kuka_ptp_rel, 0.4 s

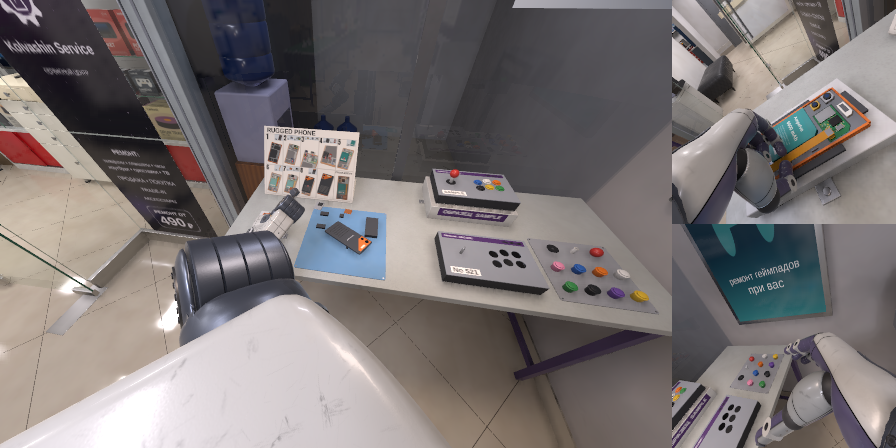R joints 79 54 -66 139 -147 88 -43, 529 -133 417, 58 58 -57, 73 -68 7, 96, tips 15 -12 123, 21 106 124, 4 106 125, -13 107 122, -28 104 102. L joints -21 28 41 98 -8 -102 99, 183 680 26, 0 13 -99, 72 -69 -9, 1, tips 18 -34 107, 18 -56 108, 7 -45 64, -10 -42 58, -22 -41 52. Torso joints 812. Base. Head 57 46. Camera 93 68 671, 37 58 -72, 84 -54 0

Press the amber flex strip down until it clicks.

L: GRIP(5.5)
L: SET_thumb({thumb_x 0.0, thumb_y 1.0, thumb_z 0.2})
L: SET_index({index_x 0.0, index_y -3.9, index_z 0.0})
L: SET_middle({middle_x 0.0, middle_y 0.1, middle_z 6.0})
L: SET_ring({ring_x 0.2, ring_y -0.4, ring_z 4.1})
L: SET_little({little_x -0.6, little_y 0.2, little_z 1.5})
